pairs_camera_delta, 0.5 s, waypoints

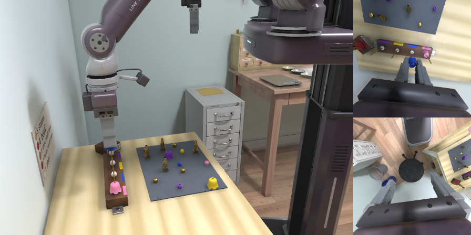R 65 -326 1073, 2 93 37, -9 37 -92, 94. L -155 50 680, 2 93 37, 22 36 -91, 21. Base. Camera 431, -2 -93 -37

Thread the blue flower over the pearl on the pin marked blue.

R: position x=+0 y=+0 z=+0 rotation rx=+0.0 ry=+0.0 rz=+0.0 | L: position x=+0 y=+48 z=+20 rotation rx=+0.0 ry=+0.0 rz=+0.1 grip=-4 | base forward=+0 left=+0 turn_left=+0.0
